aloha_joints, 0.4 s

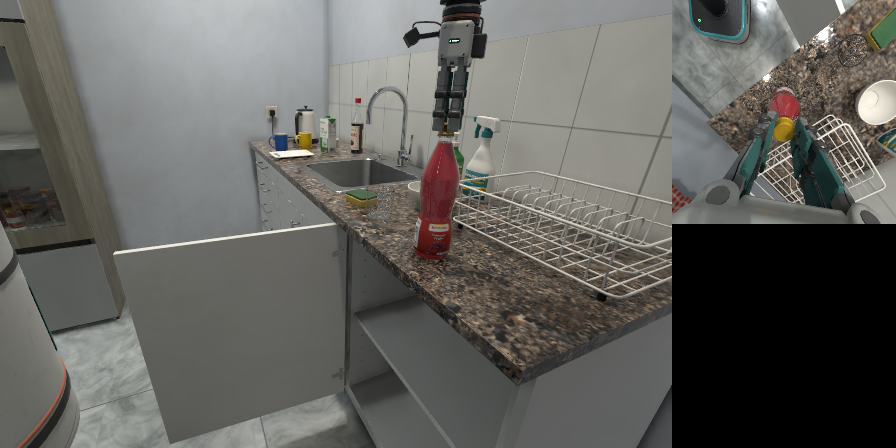R joints 41 54 104 0 90 53, 637 -537 1205, 0 -1 -100, 100 -8 0, 29. Torso joints 296. Camera -54 -575 1259, 86 34 -39, 37 -93 0
[0.724, 0.941, 1.811, -0.003, 1.566, 0.927, 0.24, 0.296]

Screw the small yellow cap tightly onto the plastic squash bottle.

[0.726, 0.955, 1.833, 0.003, 1.571, 1.572, 0.00, 0.295]
